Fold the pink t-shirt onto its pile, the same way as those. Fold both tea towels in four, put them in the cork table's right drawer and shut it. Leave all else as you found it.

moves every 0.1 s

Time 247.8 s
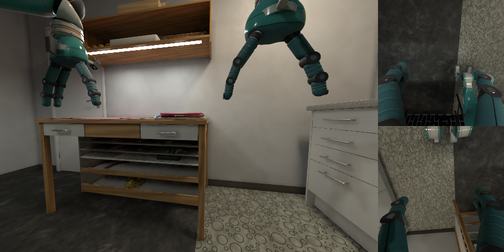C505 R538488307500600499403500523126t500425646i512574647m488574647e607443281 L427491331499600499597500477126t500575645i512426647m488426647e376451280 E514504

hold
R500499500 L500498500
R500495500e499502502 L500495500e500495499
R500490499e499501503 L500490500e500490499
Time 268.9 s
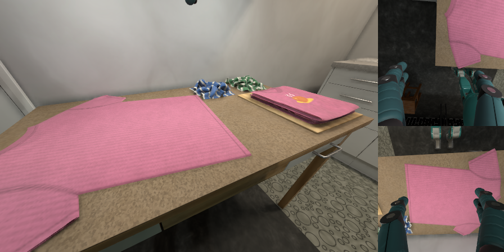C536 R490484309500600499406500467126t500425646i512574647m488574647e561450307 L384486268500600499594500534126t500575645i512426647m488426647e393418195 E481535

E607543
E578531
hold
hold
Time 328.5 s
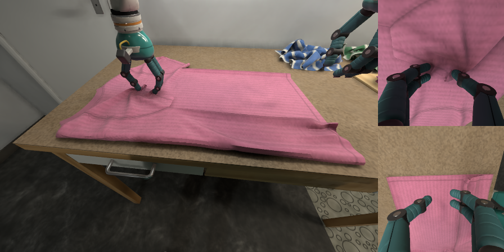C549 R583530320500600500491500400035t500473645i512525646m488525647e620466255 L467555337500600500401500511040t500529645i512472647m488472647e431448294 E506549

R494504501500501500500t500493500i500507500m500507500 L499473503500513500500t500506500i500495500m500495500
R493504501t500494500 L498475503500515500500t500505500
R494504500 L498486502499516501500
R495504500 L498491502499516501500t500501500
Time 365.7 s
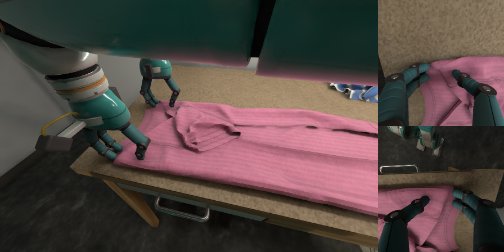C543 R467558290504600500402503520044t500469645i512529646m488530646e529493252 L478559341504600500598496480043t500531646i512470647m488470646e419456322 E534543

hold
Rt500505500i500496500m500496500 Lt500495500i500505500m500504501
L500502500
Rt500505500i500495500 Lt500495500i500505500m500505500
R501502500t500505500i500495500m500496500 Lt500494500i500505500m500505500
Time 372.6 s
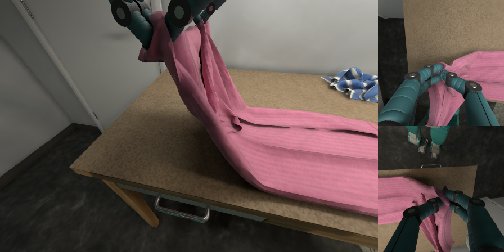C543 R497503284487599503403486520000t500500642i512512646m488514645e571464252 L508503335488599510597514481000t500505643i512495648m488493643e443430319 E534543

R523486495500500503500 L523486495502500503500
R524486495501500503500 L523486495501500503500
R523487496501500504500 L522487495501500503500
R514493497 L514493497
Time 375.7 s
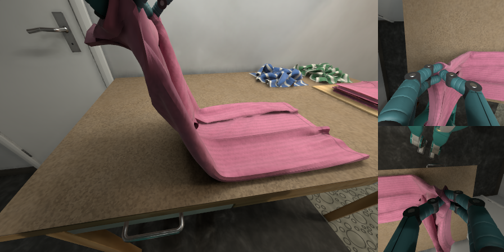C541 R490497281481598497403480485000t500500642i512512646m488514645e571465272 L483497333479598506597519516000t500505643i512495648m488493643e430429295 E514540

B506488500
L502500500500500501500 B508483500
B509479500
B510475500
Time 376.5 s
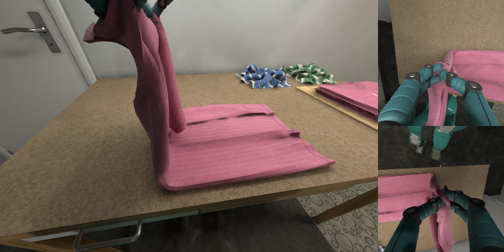C541 R490497281481598497403480485000t500500642i512512646m488514645e569465271 L483497332479597506597520516000t500505643i512495648m488493643e428429295 E514540

B515464500
B515464500
B515464500
B514466500
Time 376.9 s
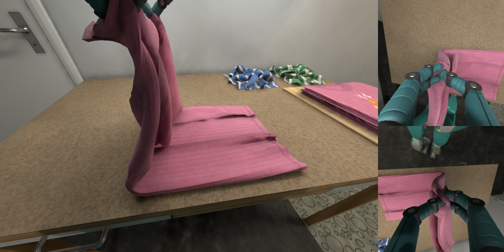C541 R490497281481598497403480485000t500500642i512512646m488514645e569465271 L483497332479597506597520516000t500505643i512495648m488493643e428429295 E514540

B513468500
L499500500 B513470500
B512473500
B510477500
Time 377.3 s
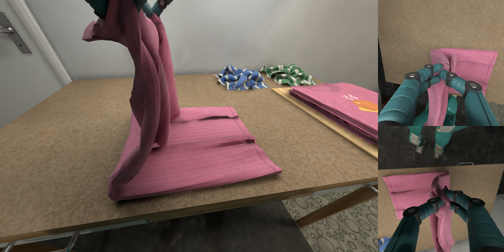C541 R490497281480598497403480485000t500500642i512512646m488514645e569465271 L483497332478597506597520516000t500505643i512495648m488493643e428429295 E514540

B507482500
B505486500
R498500499 B504491500
B502495500
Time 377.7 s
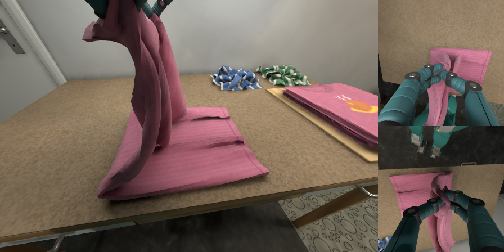C541 R490497281480598497403480485000t500500642i512512646m488514645e571465272 L483497332478597506597520516000t500505643i512495648m488493643e430429295 E514540

hold
hold
hold
hold
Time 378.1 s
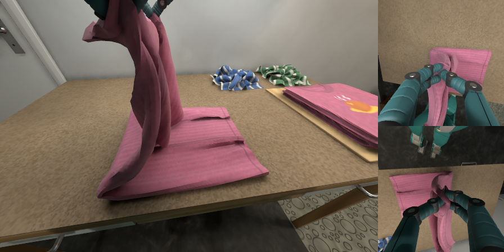C541 R490497280481598497403480485000t500500642i512512646m488514645e571465272 L483497332479597506597520516000t500505643i512495648m488493643e430429295 E514540

hold
hold
hold
hold
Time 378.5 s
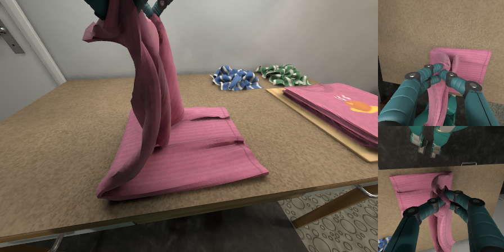C541 R490497281481598497403480485000t500500642i512512646m488514645e571465272 L483497332479597506597520516000t500505643i512495648m488493643e430429295 E514540

hold
hold
hold
hold
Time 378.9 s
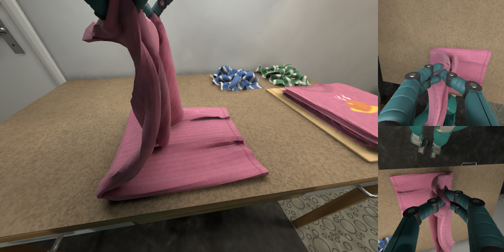C541 R490497281481598497403480485000t500500642i512512646m488514645e571465272 L483497332479597506597520516000t500505643i512495648m488493643e430429295 E514540

hold
hold
hold
hold
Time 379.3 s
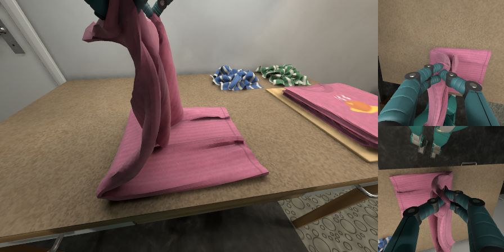C541 R490497281481598497403480485000t500500642i512512646m488514645e571465272 L483497332479597506597520516000t500505643i512495648m488493643e430429295 E514540

hold
hold
hold
hold
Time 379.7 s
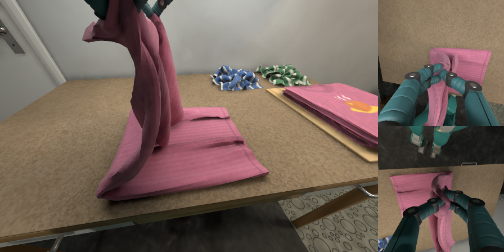C541 R490497281481598497403480485000t500500642i512512646m488514645e571465272 L483497332479597506597520516000t500505643i512495648m488493643e430429295 E514540

hold
hold
hold
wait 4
R501500500 L501500500
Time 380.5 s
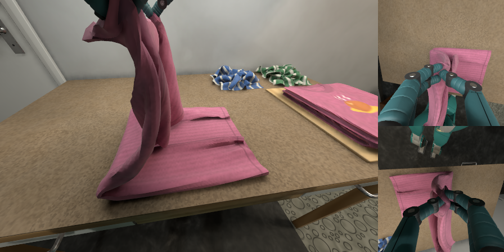C541 R490497281481598497403480485000t500500642i512512646m488514645e571465272 L483497332479597506597520516000t500505643i512495648m488493643e430429295 E514540

R509502500500500503500 L508501501502500501500
R518507501500500506500 L516505502504500503500
R522513502500500507500 L520511503504501504500
R521515502499500507500 L520514504504501504500
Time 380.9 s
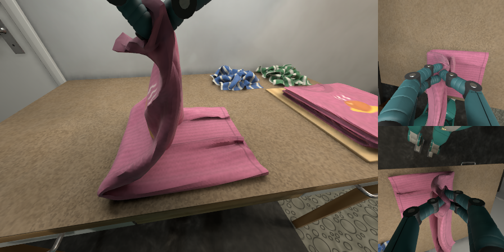C541 R497501281472596497405472486000t500500642i512512646m488514645e580470269 L490501334474596511596524516000t500505643i512495648m488493643e437430296 E514540

R519515502499500506500 L518515504504500504500
R519515501499500506500 L517515504504500504500
R519516501499500506500 L517515503504500504500
R518517502499500506500m500488495 L518516503504500503500
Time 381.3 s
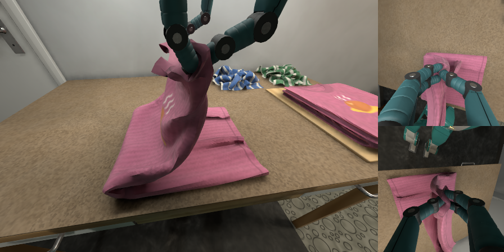C541 R505507282464593495408464486000t500500642i512512646m488514645e592479263 L496506335469594516594528517000t500505643i512495648m488493643e448434297 E514540

R517517502499500505500 L517517503503501503500
R516517502499500503500 L516518503503501503500
R516518502500500503500 L515518503504500503500
R516519501 L515518503504500503500
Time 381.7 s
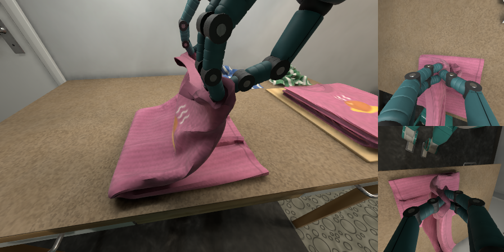C541 R513516283458591495410458487000t500500642i512512646m488514645e600487256 L504515337464591521593532519000t500505643i512495648m488493643e458440297 E514540

R515519501500500502500 L515519503503500503500
R515520501499500503500 L514520503503501503500
R514520502499500503500 L514520503504501503500
R513520502500500502500 L514519502504500503500
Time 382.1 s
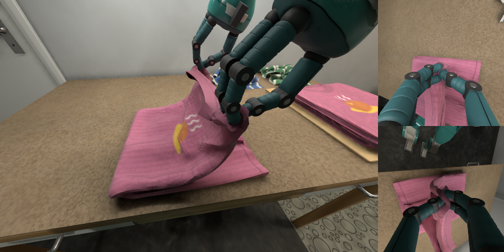C541 R519524283454589494412454487000t500500642i512512646m488514645e605492249 L511524338460588526591536520000t500505643i512495648m488493643e468447296 E514540

R513520501500500502500 L512520502503500503500
R513521501499500502500 L511521502502500503500
R512521501500500502500 L511521502502500502500
R510521501500500502500 L511521502501500502500
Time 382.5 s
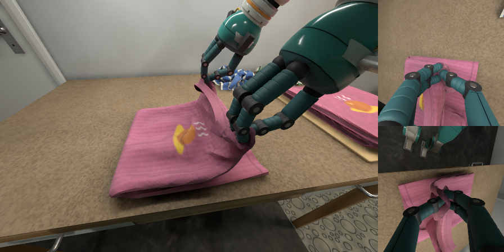C541 R524533284451587494414451487000t500500642i512512646m488514645e609498242 L515533339456585528590539521000t500505643i512495648m488493643e477455293 E514540

R510522501 L510521502
R510522501500500501500 L510522502500500501500
R510522501500500501500 L509523503500500501500
R509523501500500501500 L509523503500500501500
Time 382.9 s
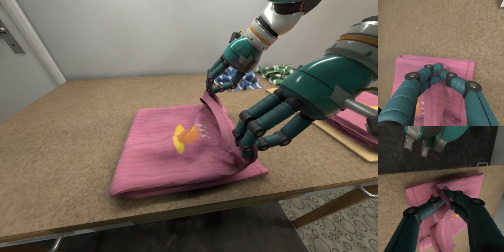C541 R528543284450586494415449487000t500500642i512512646m488514645e611502237 L520543340454585527589541521000t500505643i512495648m488493643e485466288 E514540

R508523501500500501500 L508522502500500501500
R507521500500500501500 L507520501
R504513500500500501500 L504513501501501501500
R502505500
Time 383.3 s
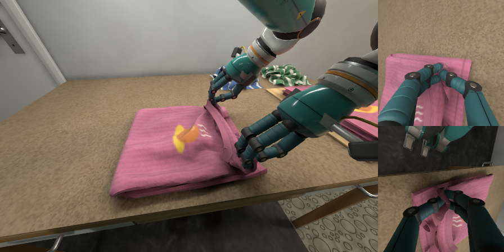C541 R530550285448585493416448487000t500500642i512512646m488514645e611505234 L522550340453584528588542521000t500505643i512495648m488493643e493478280 E514540

hold
hold
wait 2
R499500499
R498500498 L500500500
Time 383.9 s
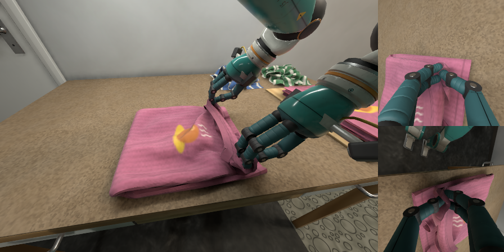C541 R531550285448585494416448487000t500500642i512512646m488514645e611505234 L522550340453584528588542521000t500505643i512495648m488493643e493478280 E514540

R498501498
hold
hold
hold
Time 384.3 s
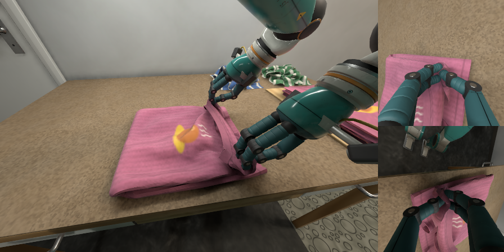C541 R530551284448585494416448487000t500500642i512512646m488514645e611506234 L522550340453584528588542521000t500505643i512495648m488493643e493478280 E514540

R500501500500500499500t500511493i500487494m500490496 L500502501499499499500t500487492i500518490m500505497
R500503500500499498500t500495499i500498498m500500499 L500503501499500498500t500501499i500502496m500495501
R501503500500499497500t500478503i500510500m500509501 L501503500500501497500t500517502i500484498m500484503
R501503501499500497500t500474504i500514501m500512502 L501502500500500497500t500522503i500479499m500482504
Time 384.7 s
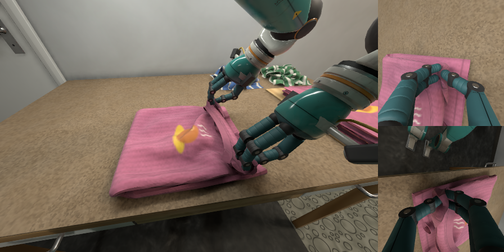C541 R530552284451587493414451487011t500489644i512516645m488517645e611505234 L522551341456585528590539521008t500513644i512489646m488485645e491477282 E514540

R500503500499500497500t500474503i500515502m500512502 L501504499499500497500t500523503i500478500m500485503
R501503500500500497500t500488501i500508501m500506501 L500503499499500497500t500511501i500488500m500492501
Rt500496500i500503500 L500501500t500503500i500496500m500497500
Rt500501500
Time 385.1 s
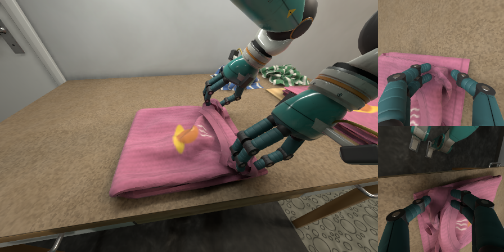C541 R531553284454589493412454487037t500471646i512526647m488526646e610505236 L522552340459587527591537521037t500528646i512473646m488474647e489476284 E514540

Li500501500
hold
Rt500501500
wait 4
L499501499
L498502498
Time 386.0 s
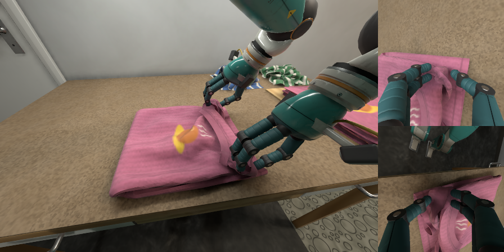C541 R531553284454589493412453487036t500473646i512526646m488526646e610505236 L522552340459587527591537521036t500527645i512474646m488474647e489476285 E514540

hold
hold
hold
R505501501501500496500 L505501501501501496500
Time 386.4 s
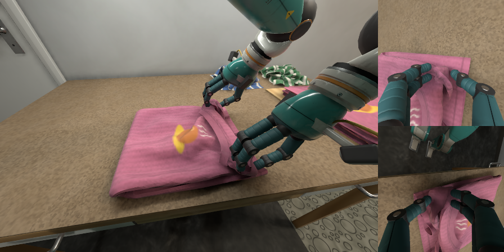C541 R531553284455589493412454487036t500473646i512526646m488526646e610505236 L522553340459587527591536520036t500527645i512474646m488474647e488475285 E514540

R509502502501500492500 L510502503502502492500
R511502502501500490500 L512501503502502491500
R512502501502500490500 L512502503501502491500
R512502501502500491500 L513502503501502491500
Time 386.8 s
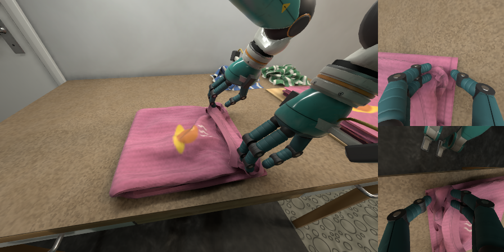C541 R536554285468595495406468486036t500473646i512526646m488526646e610502238 L528553341472591530596523518036t500527645i512474646m488474647e485472288 E514540

R512502501501501491500 L512502502502502491500
R512501502501500491500 L512501502502502491500
R512501502501500492500 L512500503501501492500
R512501501501500493500 L513501503501501493500
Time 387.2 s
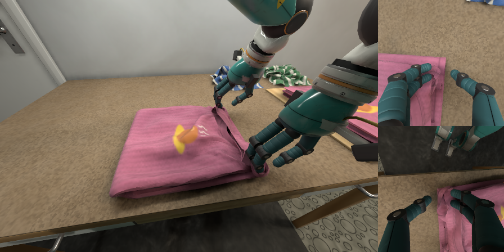C541 R542555286480598497403480486036t500473646i512526646m488526646e611499239 L534554342484593533598510517036t500527645i512474646m488474647e482471290 E514540

R513501501501500493500 L513502502501502493500
R513501502501500493500 L513501502501502493500
R512501502501500493500 L512500502501501493500
R512500501501500493500 L512500502501501493500
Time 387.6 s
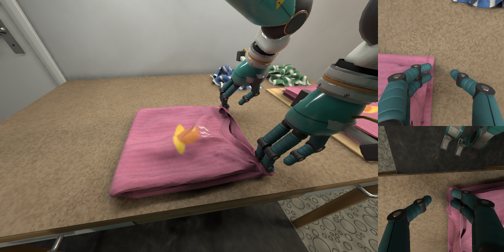C541 R548555287490600498402490485036t500473646i512526646m488526646e611497240 L539554343495594534599500515036t500527645i512474646m488474647e481471290 E514540

R512500501501500494500 L512500502501501494500
R508500501501500496500 L507500501500501496500
hold
hold
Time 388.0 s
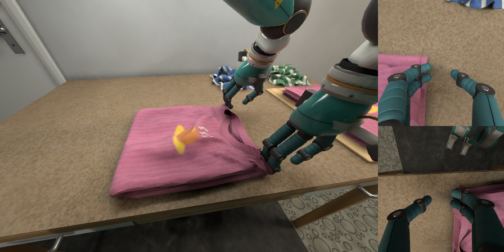C541 R551555287495600500401495485036t500473646i512526646m488526646e612496240 L542554344500594535599495514036t500527645i512474646m488474647e481472291 E514540

hold
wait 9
R501480502500500498500t500497500i500502500m500503500 L503482501498500500500t500502500i500498500m500497500
R502462503500500496500t500490500i500510500m500510500 L504465501496500499500t500510500i500490500m500490500
R498464502500500496500i500509500 L498465501495500499500
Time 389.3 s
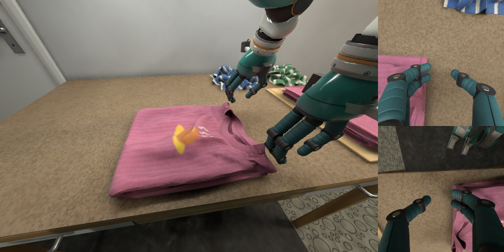C541 R551546288498600500401498485042t500470646i512529646m488529647e611491243 L543546344501595532599494514041t500530646i512471647m488471647e480467291 E514540

R489477499500500496500 L490479498494500499500
R476484498500500496500 L477485497495500498500
R464486496500500497500e476489527 L465485496496501498500
R453488495500500497500e468485532 L454488494495501498500e447475517
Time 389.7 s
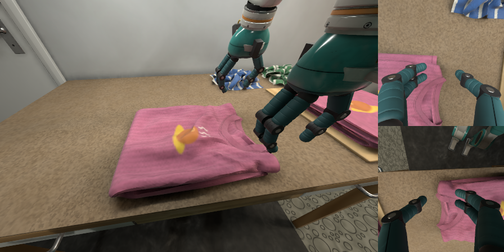C541 R542538287504600500401504485055t500463646i512535646m488535646e605487251 L534538342503597525599493514055t500537645i512464646m488464647e467459297 E514540

R447490495501500497500e461482534 L448491493495500497500e444477513
R446493494501500497500e456483532 L447493493495500497500
R447496494500500497500e453490527 L448496492495500498500
R451498495500500498500e454490523 L452499493495501499500
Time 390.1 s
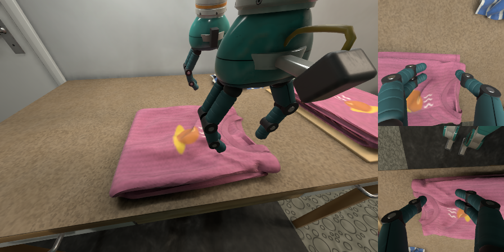C541 R522535284508600501401509485055t500463646i512535646m488535646e586481265 L514535340507598520598490514055t500537645i512464646m488464647e443450302 E514540

R455499495500500498500e458486518 L456500494495501499500
R458501495e459492513 L458502494495500498500
R458502495500500499500 L458502495496500498500
R458505495 L457505495496500499500
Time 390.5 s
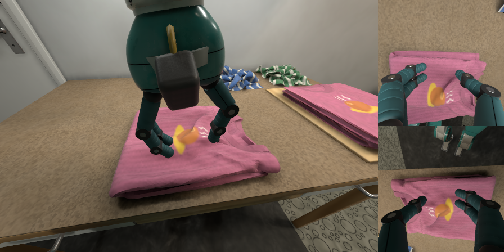C541 R500535282512599501402512486055t500463646i512535646m488535646e566477271 L492535336510599512598488514055t500537645i512464646m488464647e423449300 E514540

R458506495501500499500 L458506495496501498500
R458508495 L458508494496501498500
R458510495500500499500 L458510494496500498500
R458511495500499499500 L458512494495500499500
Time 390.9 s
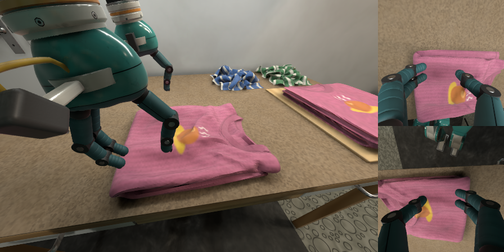C541 R481539280514599501402514486055t500463646i512535646m488535646e547479272 L473539333513599506598486514055t500537645i512464646m488464647e407450295 E514540

R460512495501499499500 L460512495496500499500
R476508497 L476508497498500499500
R492502499 L493503499
hold
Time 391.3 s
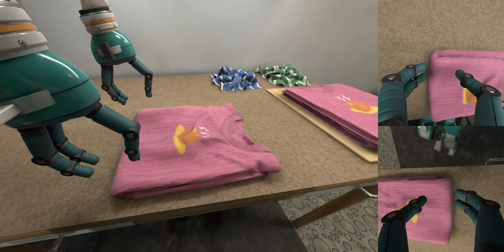C541 R470542278515599502402515485055t500463646i512535646m488535646e535480270 L462542332515599503598485515056t500537645i512464646m488464647e399452291 E514540

hold
hold
L499500500
L499499500
